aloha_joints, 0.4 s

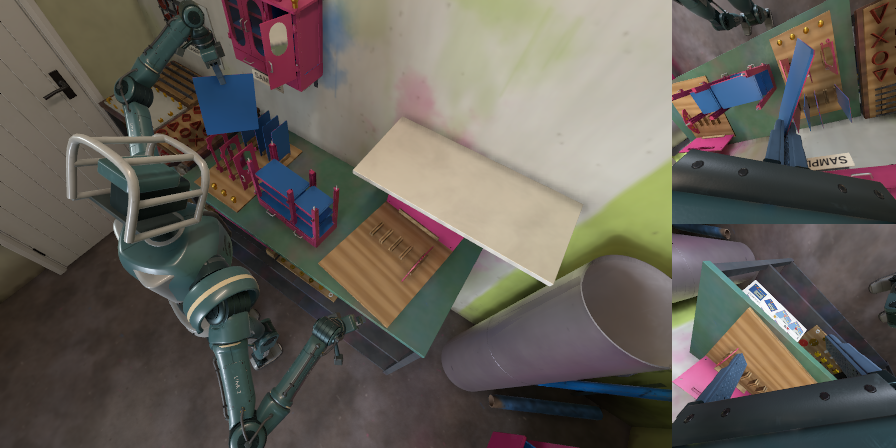R joints -49 53 44 135 59 -75 -54, 305 -420 169, 42 0 -91, -85 34 -39, 110. L joints 143 59 -113 66 114 -116 -8, 433 447 538, 9 -15 -98, 32 94 -12, 3. Torso joints 491. Base. Camera 102 -559 1234, 34 38 -86, 78 -63 3
[2.491, 1.034, -1.965, 1.160, 1.985, -2.020, -0.137, 0.03, -0.850, 0.920, 0.767, 2.359, 1.032, -1.317, -0.939, 1.00, 0.491, 0.000, 0.000, 0.000]

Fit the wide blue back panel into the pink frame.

[2.598, 0.882, -2.083, 1.141, 2.173, -2.019, -0.339, 0.00, -0.851, 0.918, 0.765, 2.358, 1.030, -1.313, -0.941, 1.00, 0.492, 0.000, 0.000, 0.000]
